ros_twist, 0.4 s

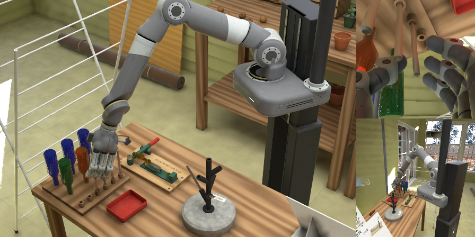R 756 -30 141, 41 7 -91, 5 99 9, 23, tips 0 -24 176, 30 22 178, 0 22 178, -30 22 178. Base. Camera 974 1439 1388, -29 -76 -58, -93 38 -3

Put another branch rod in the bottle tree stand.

twist: {linear: {x: 0.001, y: 0.003, z: -0.056}, angular: {x: 0.00, y: 0.00, z: 0.00}}
gripper: {position: 0.009}
thumb: {thumb_x: 0.000, thumb_y: 0.012, thumb_z: 0.000}
index: {index_x: 0.000, index_y: -0.015, index_z: 0.000}
middle: {middle_x: 0.000, middle_y: -0.009, middle_z: 0.000}
ring: {ring_x: 0.000, ring_y: -0.009, ring_z: 0.000}
cmd_vel: {linear: {x: 0.000, y: 0.000}, angular: {z: 0.000}}
